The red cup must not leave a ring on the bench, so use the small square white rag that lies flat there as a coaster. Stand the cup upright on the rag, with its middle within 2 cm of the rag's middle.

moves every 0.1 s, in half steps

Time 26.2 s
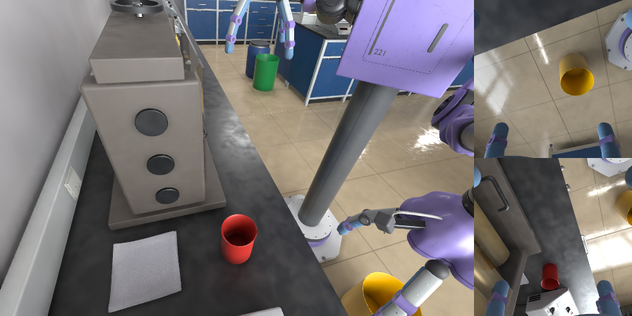C542 R519545424500600500567500425195t500390679i609500679m500609679r391500679 L578598289500600500434500575195t500610679i610500679m500390679r390500679

Rt500501500i499500500m500499500r501500500
R502506491498500499500t500505500i495500500m500495500r505500500
R503514479494498493500
R505524462489496488500t500504500i496500500m500496500r504500500
R507532447482496486500t500503500i497500500m500497500r503500500
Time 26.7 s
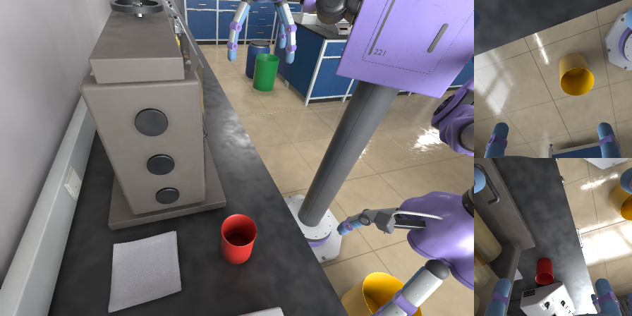C542 R520549418506600494568492427189t500396679i604500679m500604679r396500679 L578598289500600500434500575195t500610679i610500679m500390679r390500679

R510540434479496482500t500502501i495500501m500495501r505500501
R510546425477494481500t500508502i486500503m500486503r514500503
R511548421475494481500t500501501i496500501m500496501r504500501
R511546421473494482500t500506501i490500502m500490502r510500502
R510546425472496480500t500497499i508500498m500508498r492500498
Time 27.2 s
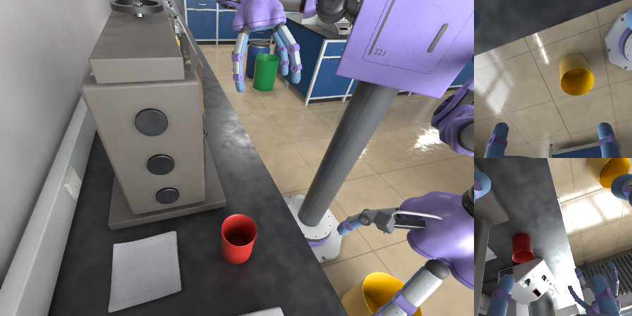C542 R523562398524593473568464436172t500402681i594500681m500594681r406500681 L578598289500600500434500575195t500610679i610500679m500390679r390500679

R511546429472496480500t500497498
R510544432472496480500
R509542436470498481500
R506540441471498482500i501500499
R505538447471500482500
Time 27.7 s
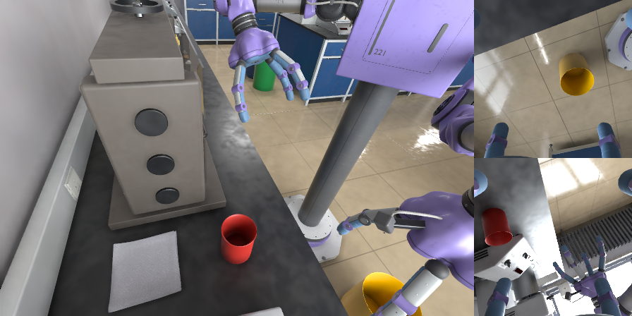C542 R527573381541578453561439450185t500398679i602500679m500602679r398500679 L579598289500600500434500575195t500610679i610500679m500390679r390500679

R505538447469502481500
R503538452469504481500
R504538456469504481500
R500538459467506481500
R499538463467508483500
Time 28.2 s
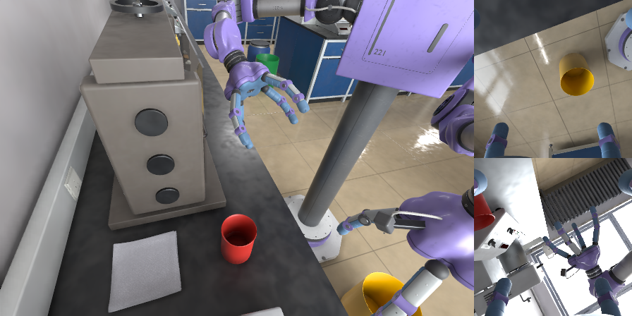C542 R528582369551554433546417469185t500398679i602500679m500602679r398500679 L578598289500600500434500575195t500610679i610500679m500390679r390500679

R497536470468512485500
R498534474468514485500
R495532481469518485500
R497528486470520487500
R498526490470522489500
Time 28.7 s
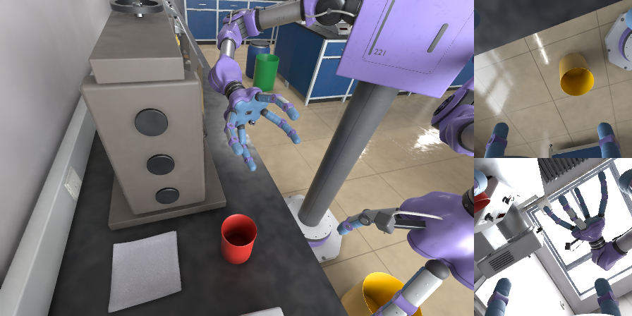C542 R527589363545525414532406489185t500398679i602500679m500602679r398500679 L578598289500600500434500575195t500610679i610500679m500390679r390500679

R499522494473524490500
R500518498475526492500
R498514500480530493500
R496510501482532492500
R494510501486534495500
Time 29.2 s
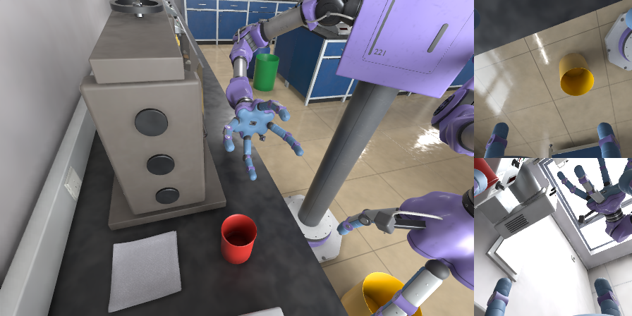C542 R525593362521503402524403502185t500398679i602500679m500602679r398500679 L578598289500600500434500575195t500610679i610500679m500390679r390500679

R492512500493536496500
R489512499500536498500
R491512496506534499500
R492514492512532499500
R492514483516532500500
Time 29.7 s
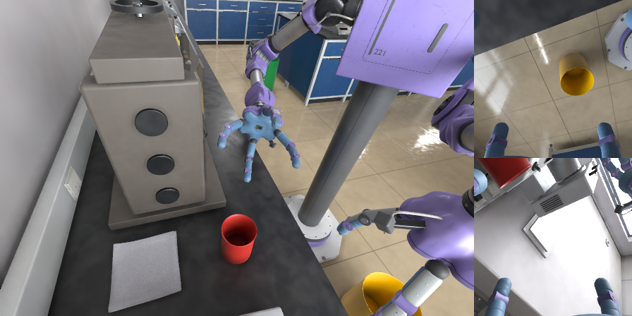C542 R521597361489507401522403491185t500398679i602500679m500602679r398500679 L578598289500600500434500575195t500610679i610500679m500390679r390500679

R494516477523528501500
R497514470527522500500
R498510466531518499500
R500508459533516498500
R499508455534512498500
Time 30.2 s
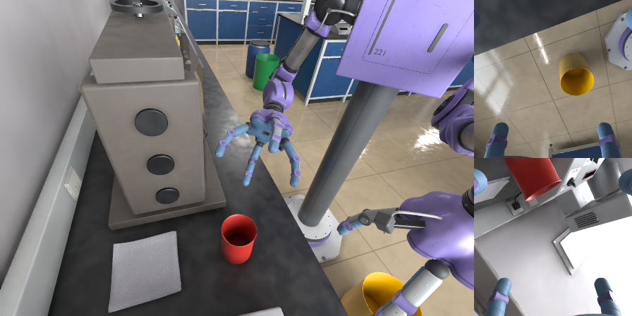C542 R520600352472531409517409463185t500398679i602500679m500602679r398500679 L578598289500600500434500575195t500610679i610500679m500390679r390500679

R496510451536508497500
R491512449538508497500
R489512449538508497500
R490512451538508495500
R488512453538508495500
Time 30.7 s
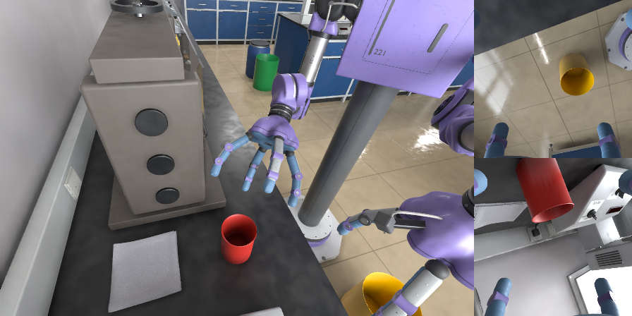C542 R518604340468557425512424437185t500398679i602500679m500602679r398500679 L578598289500600500434500575195t500610679i610500679m500390679r390500679

R488512453538508497500
R489510455539508499500
R489508457539510499500
R492506461535510500500
R493504465531508501500
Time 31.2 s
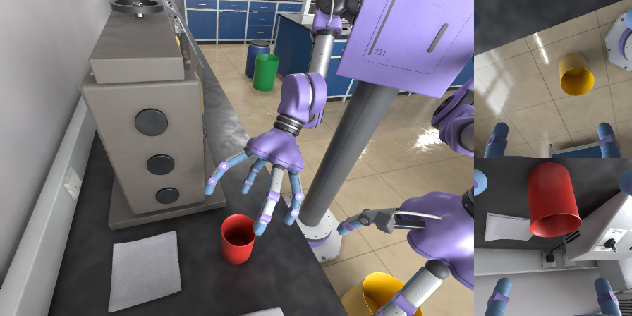C542 R515608328465581453504451413185t500398679i602500679m500602679r398500679 L578598289500600500434500575195t500610679i610500679m500390679r390500679

R495502470525506500500
R496502476519506502500
R498502484515504501500
R500502490510502500500
R497502497504502501500
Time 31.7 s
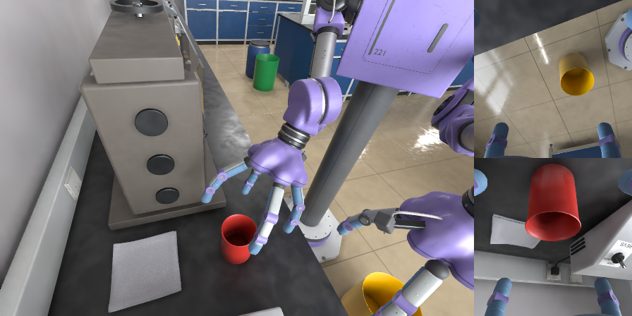C542 R514608324463587467501465406185t500398679i602500679m500602679r398500679 L578598289500600500434500575195t500610679i610500679m500390679r390500679

hold
R500500500
hold
R500504498t500508500i492500500m500494499r506500499
R495516495t500513500i488500500m500489499r511500499
R489530490i488500500m500489500r511500500
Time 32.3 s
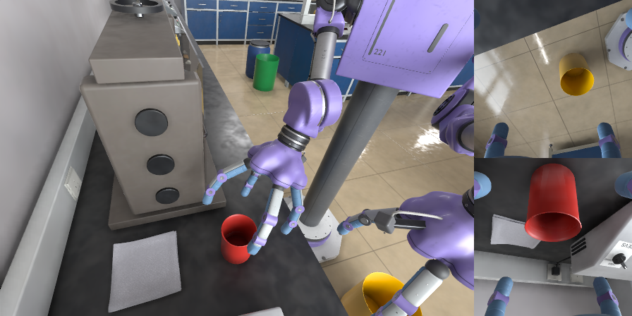C542 R513610323462587467501465406172t500405679i596500679m500597679r403500679 L578598289500600500434500575195t500610679i610500679m500390679r390500679

R487542489t500507500i488500500m500488500r512500500
R489548488t500504500i495500500m500494500r506500500
R489550488t500504500i495500500m500495500r505500500
R489548490498498500500t500501500i498500500m500499500r501500500
R492540494t500501501i487500501m500488501r512500501
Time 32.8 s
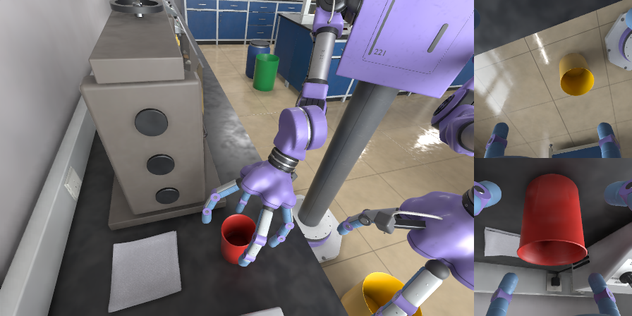C542 R510622320463587467501465406153t500414679i585500679m500586679r414500679 L578598289500600500434500575195t500610679i610500679m500390679r390500679

R495528497t500502500i499500500m500498500r502500500
R500514498t500504500i493500500m500493500r507500500
Rt500503500i505500500m500504500r496500500
Rt500501500m500503500r497500500
hold
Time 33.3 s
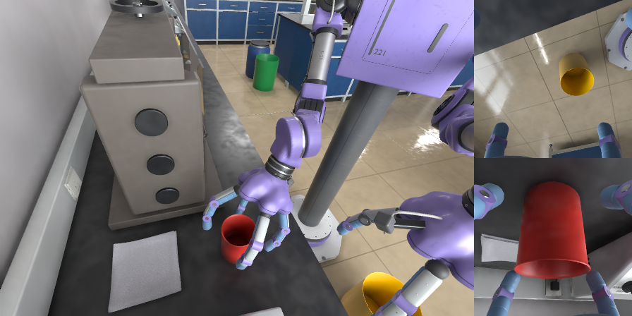C542 R510626320463586466502464407146t500416679i582500679m500582679r418500679 L578598289500600500434500575195t500610679i610500679m500390679r390500679

Rt500507500i492500500m500493500r507500500
Rt500513500i489500500m500489500r511500500
Ri489500500m500489500r511500500
Rt500508500i489500500m500489500r511500500
Ri489500500m500488500r512500500
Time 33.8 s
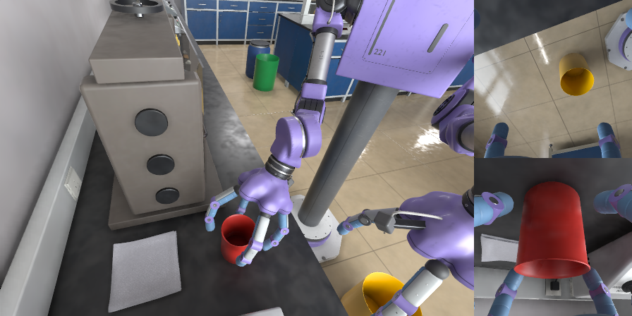C542 R510626320463586466502464407123t500429679i571500679m500572679r428500679 L578598289500600500434500575195t500610679i610500679m500390679r390500679

Rt500507500i488500500m500488500r512500500
Rt500511500i488500500m500488500r512500500
Rt500512500i487500500m500488500r512500500
Rt500512500i487500500m500487500r513500500
Rt500513500i488500500m500487500r513500500
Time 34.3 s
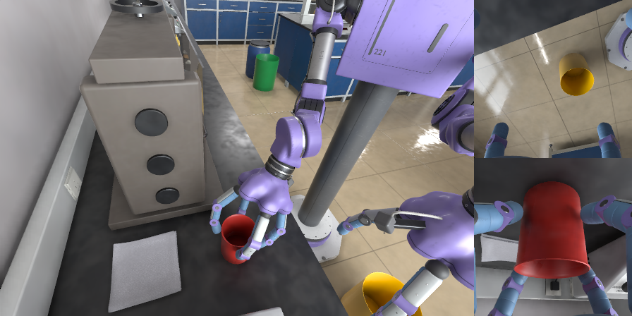C542 R510626320463586466502464407092t500443679i553500679m500554679r446500679 L578598289500600500434500575195t500610679i610500679m500390679r390500679

Rt500512500i494500500m500494500r506500500
Rt500501500i496500499m500497499r504500499
Rt500501498i491500497m500492497r509500497
Rt500504497i486500495m500487495r514500495
Rt500507497m500487495r514500495
Rm500488497r514501496
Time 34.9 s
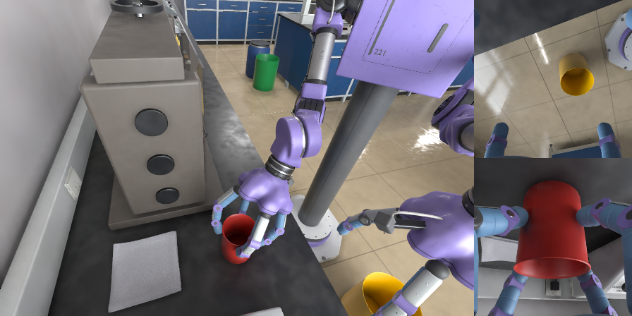C542 R510626320463586466502464407080t500449678i550499679m500549678r449499679 L578598289500600500434500575195t500610679i610500679m500390679r390500679

Rm499489497
hold
hold
R496482501500502500500
R491462498
R471448493500504500500
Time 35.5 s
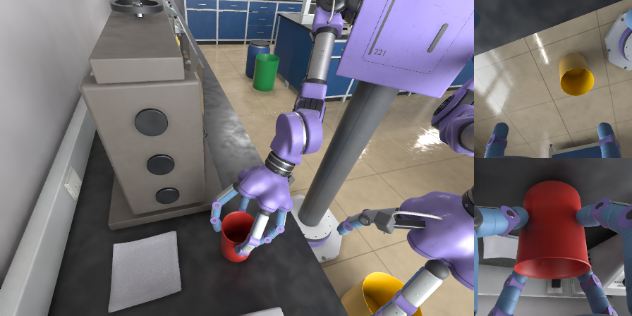C542 R509622320462586467501464407080t500449678i550499679m500549678r449499679 L578598289500600500434500575195t500610679i610500679m500390679r390500679

R449446486502510500500
R425452479501514498500
R409466473500516500500
R398480472500518500500
R398488472498518500500
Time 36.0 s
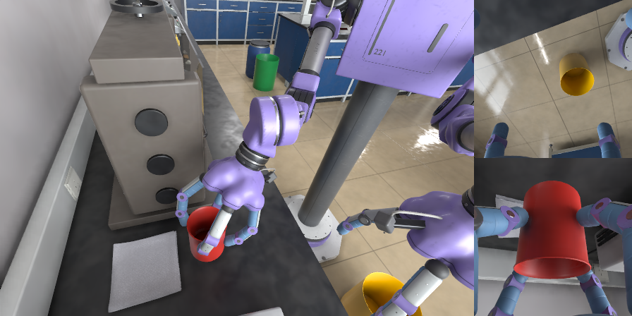C542 R488612314459587473488465407080t500449678i550499679m500549678r449499679 L578598289500600500434500575195t500610679i610500679m500390679r390500679

R396494472498518500500
R397502476499518502500
R402508479499514502500
R414512484499510502500
R436516489498508500500
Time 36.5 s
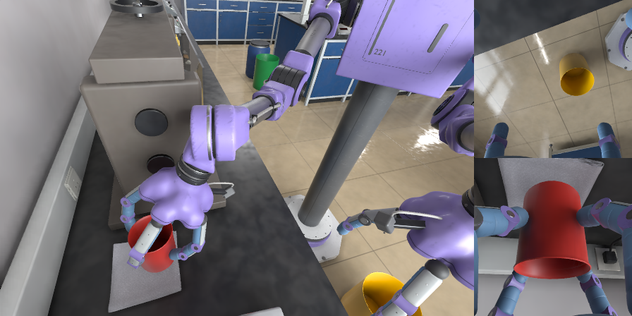C542 R462613308455587479475465410080t500449678i550499679m500549678r449499679 L578598289500600500434500575195t500610679i610500679m500390679r390500679

R455524493i486501496r513502497
R476526496500502502500
R489522497
R499514496
R500506500498500500500
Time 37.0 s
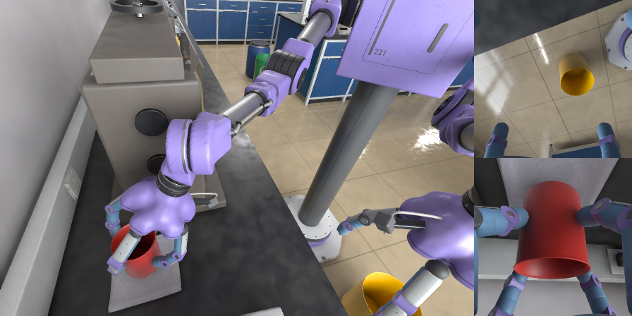C542 R455618307455587480473465410080t500449678i550499679m500549678r449499679 L578598289500600500434500575195t500610679i610500679m500390679r390500679

hold
hold
R500506498
R499514496
R499520496
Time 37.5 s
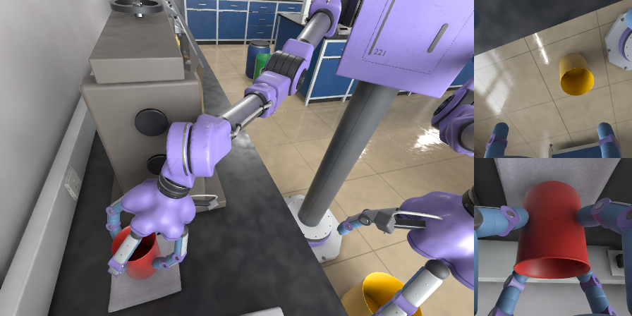C542 R455620307455587480472465411080t500449678i550499679m500549678r449499679 L578598289500600500434500575195t500610679i610500679m500390679r390500679

R500522498
R500520500
R500518500
R500512500
R500508500
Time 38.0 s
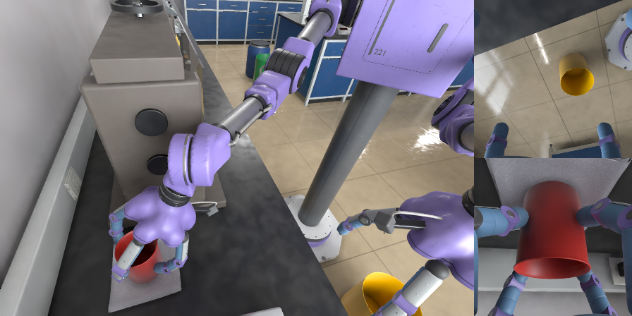C542 R455625307455587480472465411080t500449678i550499679m500549678r449499679 L578598289500600500434500575195t500610679i610500679m500390679r390500679

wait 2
R500500500t500504499i490501497m499492498r510502497
R500498500t500501499i496500499m500497499r503501499
R500498500t500499500i501500500m500501500r499500500
R500494500t500497500i503500500m500503500r497500500
R500488500t500495500i505500500m500505500r495500500
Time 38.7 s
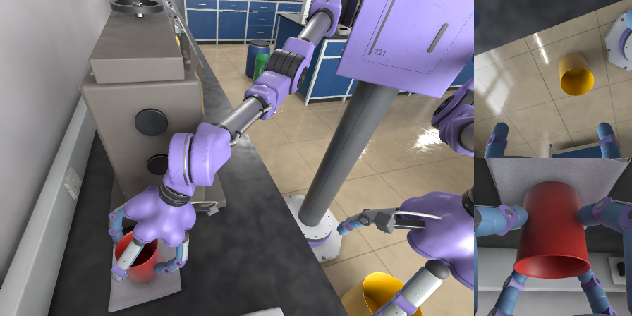C542 R455624307455587480473465411085t500447678i552499679m500551679r447499679 L578598289500600500434500575195t500610679i610500679m500390679r390500679

R500480500t500483501i519500500m500519500r482501500
R502466501t500476501i526500500m500526500r476501500
R505450503i521501500
R512434505t500490500
R516422508
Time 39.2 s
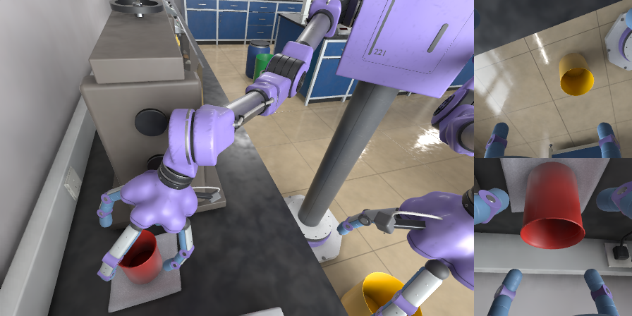C542 R457611308454587479473464411135t500423679i577500679m501577679r423500679 L578598289500600500434500575195t500610679i610500679m500390679r390500679

R523420511
R528424512
R530432511
R530442511
R525458510
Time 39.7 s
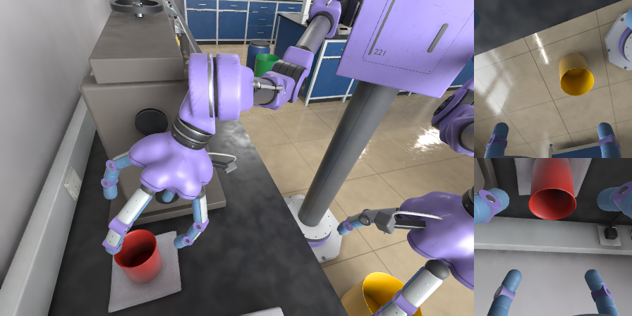C542 R464593311454586479473464411135t500423679i577500679m501578679r422500679 L578598289500600500434500575195t500610679i610500679m500390679r390500679

R518470508
R509486504
hold
hold
hold
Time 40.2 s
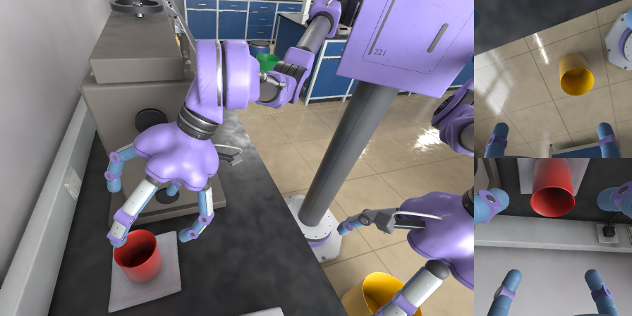C542 R466590312455587480473465411135t500423679i577500679m501578679r422500679 L578598289500600500434500575195t500610679i610500679m500390679r390500679

hold
hold
hold
hold
hold
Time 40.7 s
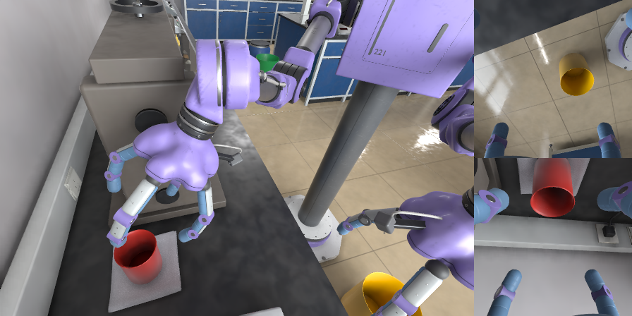C542 R466590312455587480473465411135t500423679i577500679m501578679r422500679 L578598289500600500434500575195t500610679i610500679m500390679r390500679

done
